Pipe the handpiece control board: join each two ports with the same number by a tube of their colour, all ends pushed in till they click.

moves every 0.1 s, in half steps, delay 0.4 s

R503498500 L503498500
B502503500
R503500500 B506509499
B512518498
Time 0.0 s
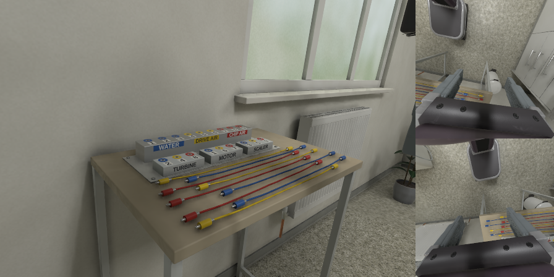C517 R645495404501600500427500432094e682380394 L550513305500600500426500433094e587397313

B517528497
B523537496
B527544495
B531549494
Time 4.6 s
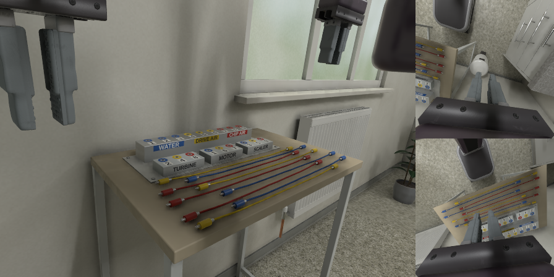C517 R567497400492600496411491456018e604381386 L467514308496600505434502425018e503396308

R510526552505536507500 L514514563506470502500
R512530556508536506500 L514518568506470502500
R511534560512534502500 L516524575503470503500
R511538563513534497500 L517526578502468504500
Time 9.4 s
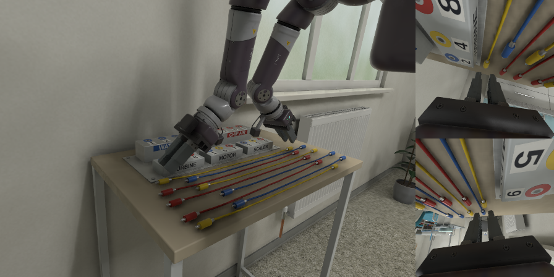C517 R574560460561571536440512579018e563457421 L479559386439570463561512422018e524453386

hold
R501506498 L501508498
R501516498500498500500 L500518500
R501524498 L499526502
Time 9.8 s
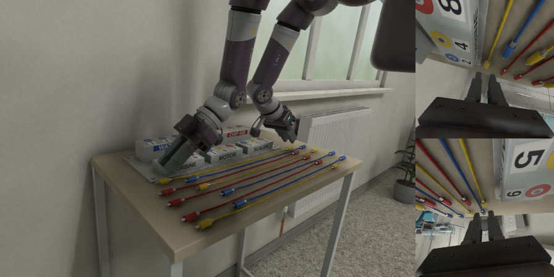C517 R574560460561570536440512579018e563457421 L479559386439571463561512422018e523453386

R501528498 L499530502
R503522497 L500524500502502501500
R503512497 L500514500
R501504496
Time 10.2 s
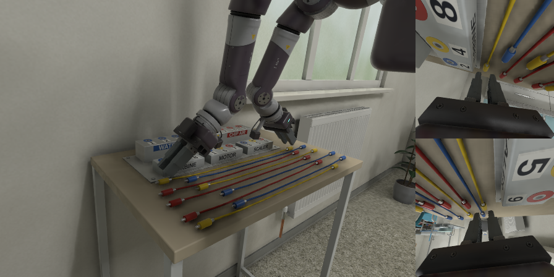C517 R574563460561570536439512578018e563460421 L478562386439570463561512422018e523457386

L501500498500500500500
R501500498
hold
hold
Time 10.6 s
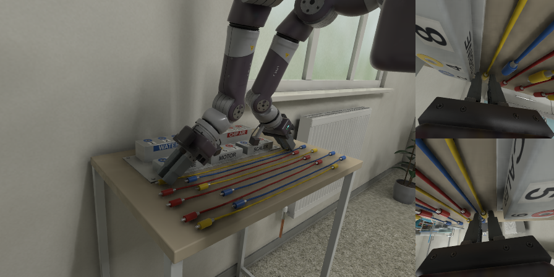C517 R574567460561570536439512578018e564464420 L478566387439570464560512421018e524461386

R501498498502500501482 L501500498500500500482
hold
hold
hold
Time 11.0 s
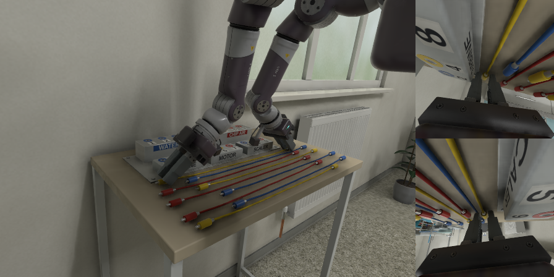C517 R574567460561570536439512578018e564464420 L478566387439570464560512421018e524461386

R500500500
hold
hold
hold
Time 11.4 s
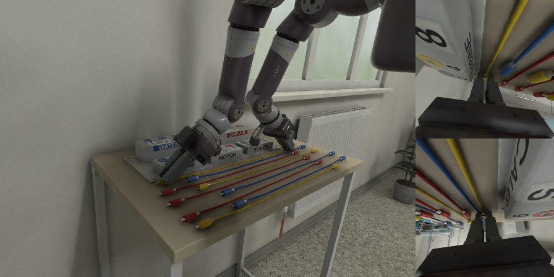C517 R574567460561570537439512578011e564464420 L478566387438570464560512421011e524461386

hold
hold
hold
hold
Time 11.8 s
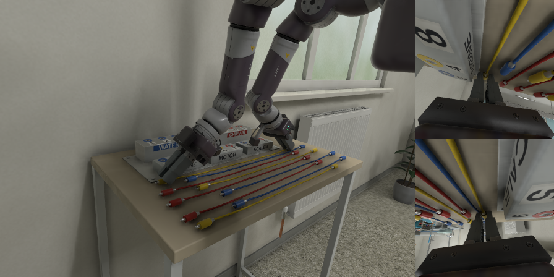C517 R574567460561570537439512578011e564464420 L478566387438570464560513421011e524461386

R501496498 L501496498
R501482498502502504500 L503482497504498498500
R501464498505506509500 L501462498511494496500
R503440497507514516500 L501438496518488494500
R505422497511518522500 L501420496523484490500
R505420497513520526500 L504418495526482490500
R505428497511522527500 L504426495528482491500
R504434495511524527500 L503436497529482490500
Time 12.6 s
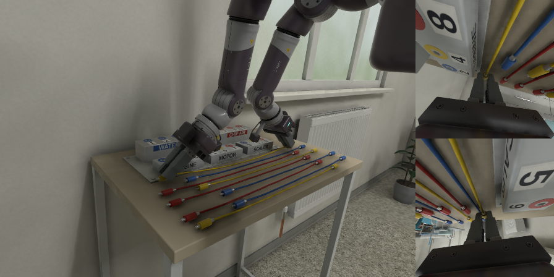C517 R574562460558573537441507580011e563454422 L478561387441573466563515424011e522450385

R501440496510522529500 L501442498529482490500
R498446493510522529500 L503446497529482490500
R495450491507522529500 L504448498527482489500
R487452484506520531500 L506452499527482489500
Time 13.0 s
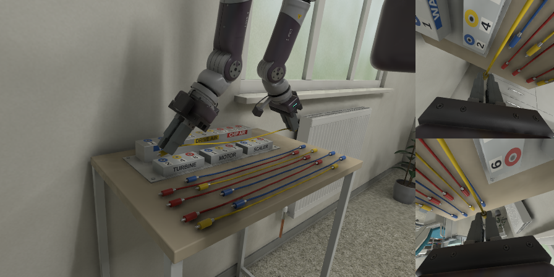C517 R575546459548580535454489588011e567433422 L479545386450583476573525436011e518429380

R477454481506516531500 L506454502530482488500
R465456477505514532500 L509458505530484488500
R455460473502512535500 L509462508530486485500
R441466471501510537500 L508466512530488485500
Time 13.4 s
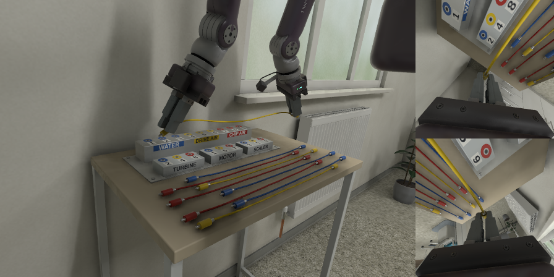C517 R574534458535587534473475593011e573417421 L479533386459591488583531453011e516415371

R429470473499506536500 L509470515530490485500
R418474475498504537500 L509476518527494486500
R408478477497502539500 L508480522525496485500
R401484479495500537500 L508486525525496485500
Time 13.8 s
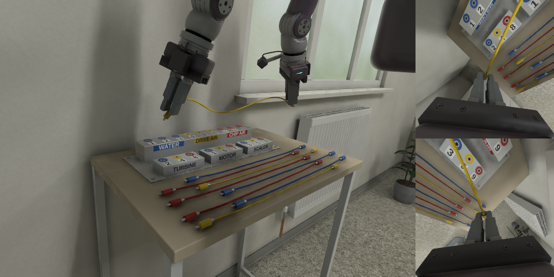C517 R566526453518592534488468594011e576409416 L480525388467595503589532468011e516407364

R399488482494498536500 L507490526525498485500
R395492484491494536500 L506496528524500486500
R393496486489494535500 L506500528523502485500
R392502490491494534500 L506506528523506485500
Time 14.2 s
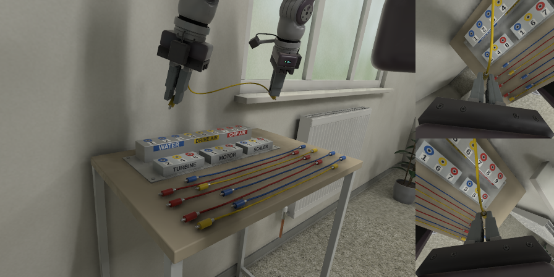C517 R549520448494594533501467594011e577403411 L482520392477595521594527479011e515403358

R393506493491492534500 L505510529523506485500
R394512497488490534500 L502518530524508483500
R396518501485490534500e476568520 L503528528524510483500
R405530506485490534500e473578530 L501540527527510483500e475532503
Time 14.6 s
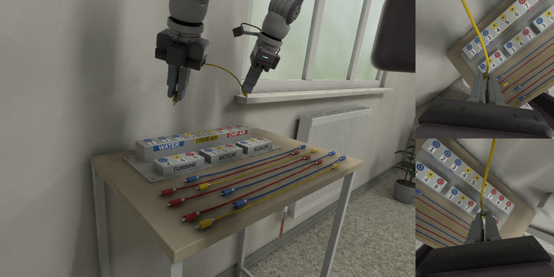C517 R524520444467591525507476597011e573409409 L483519399489591539597518484011e511406354

R416540512486490533500e485550521 L498550524527510483500e453582501
R439554515487492528500 L498566519525512482500
R459566516487494523500 L500578513521510484500
R478570511490496515500 L501580506513506490500
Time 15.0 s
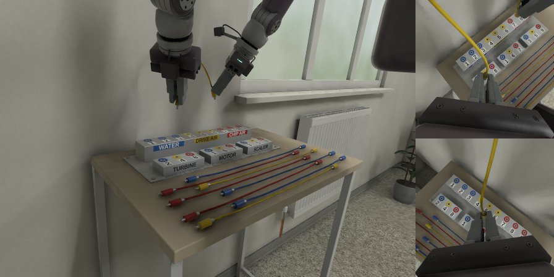C517 R501523442445583513506488599011e569424412 L483525406503584555597509480011e503416354

R494564508495498509500 L502574501507502495500
R502550504 L504556498
R504532501 L504536498
R504514501 L504518498
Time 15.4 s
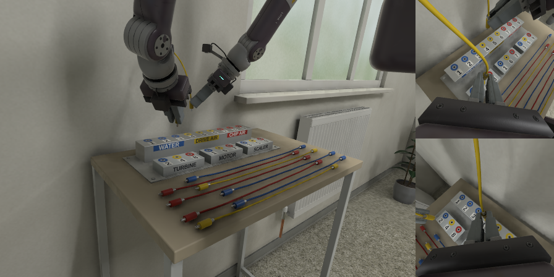C517 R489534445432573503502498600011e565438418 L482537410517573566596501474011e496432354

hold
R503500500
hold
Re508512493 Le497502503
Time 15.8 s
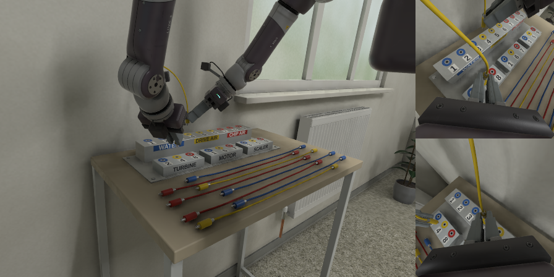C517 R488545446429571500501501600011e565451420 L482550410519571568596500473011e493446355

hold
hold
hold
R504498498
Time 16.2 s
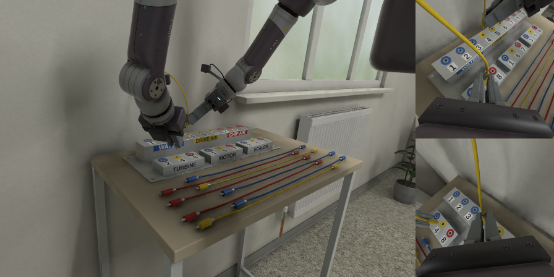C517 R488546446429571501501500600011e565452419 L482551410519571568596500473011e493446355

hold
hold
hold
hold
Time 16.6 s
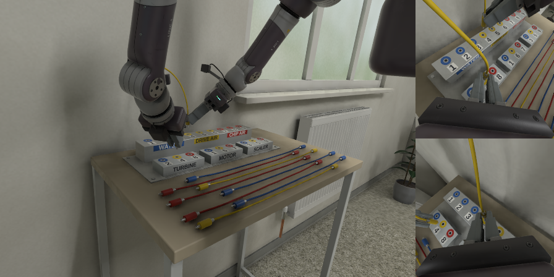C517 R488546446429571501501500600011e566452419 L482551410519571568596500473011e493446355

L504498501
hold
hold
hold
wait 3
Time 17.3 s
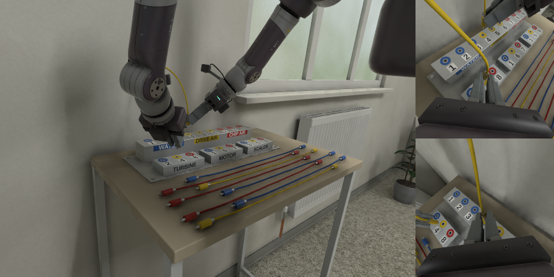C517 R488546446429571501501500600011e566452419 L482551410519571568596500473011e493446355

R504516498499500502500 L501516498502500501500
R505532497 L500532497
R505530497 L501530498503500500500
R504518498 L501516498
R505516497 L503506497
R509524495500500497500 L501504498
R513536493499500492500 L500504500
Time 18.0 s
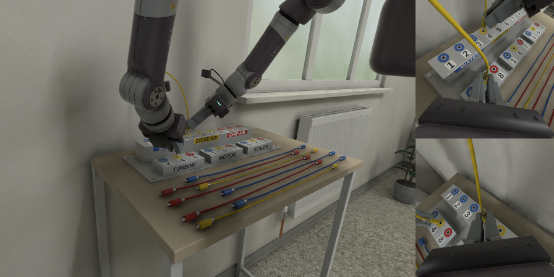C517 R488550445429570500501501600011e566456419 L482556410519570568596500473011e492450355

R518548491497500487500 L499506502497500500500
R518548491
R513538493
R508522496498502493500 L501512498496500502500
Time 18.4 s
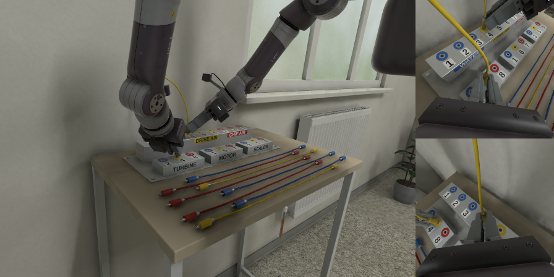C517 R488553445428570500501500600010e566460419 L482557410519569570596501473011e492453355

R501506498500502497500 L504520495492500501500
R497502500498500499500 L506528492490500500500
L508534491489500501500
L509530492492500501500
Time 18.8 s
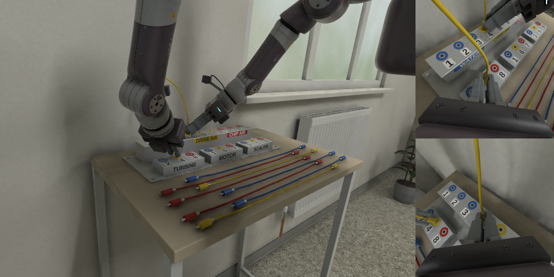C517 R488554445428569500501501600011e566461419 L482557410519569570596501473011e492454355

L508524493
R500500500 L505512497496500499500
R501498498 L503500500500500500500
R501496498 L502496501
